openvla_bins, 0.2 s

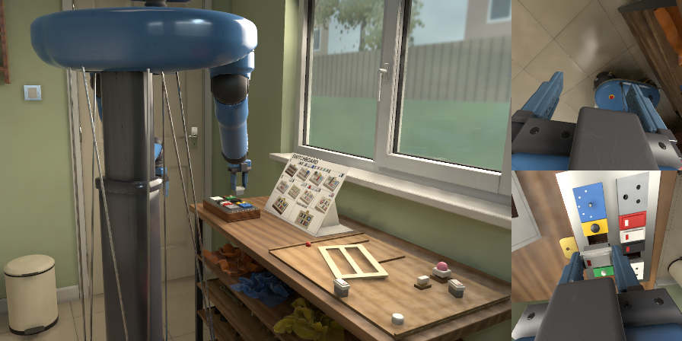R -75 73 1904, -2 98 18, -86 8 -50, 44. L -460 105 1937, -2 98 18, 94 8 -34, 94. Base. Camera 548, 2 -98 -18

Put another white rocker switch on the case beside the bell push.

128 128 128 128 128 128 92 128 128 128 128 128 128 255 128 128 128
